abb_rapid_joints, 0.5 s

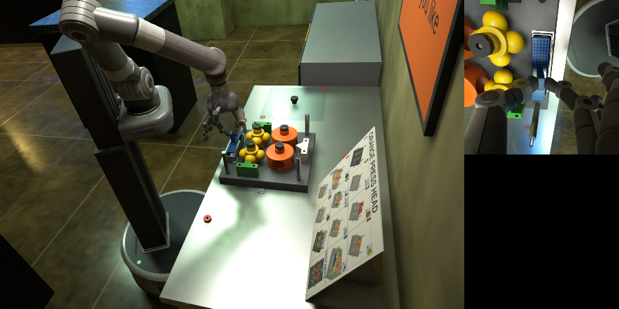R joints 107 36 88 137 -66 58 -153, 374 -185 136, 7 -3 -100, -90 44 -7, 5, tips 0 -16 175, 30 94 176, 0 12 177, -30 98 175. Torso joints 730. Base. Camera 294 -1213 863, 5 77 -63, 97 -18 -14
MoveAbsJ [107.4,35.7,88.4,137.2,-66.0,57.7,-153.3], vmax, fine, tool0;
g_MoveTo 5.0;
Set_thumb [0.0,-16.2,175.0];
Set_index [30.3,94.2,176.2];
Set_middle [0.0,12.0,177.4];
Set_ring [-30.3,97.6,175.5];
Set_torso [729.8];
Set_base [0.0,0.0,0.0];

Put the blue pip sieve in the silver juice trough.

MoveAbsJ [105.1,34.5,86.1,138.0,-67.7,56.2,-150.5], vmax, fine, tool0;
g_MoveTo 0.0;
Set_thumb [0.0,8.9,162.2];
Set_index [30.3,94.3,176.8];
Set_middle [0.0,-25.6,154.4];
Set_ring [-30.3,97.3,175.6];
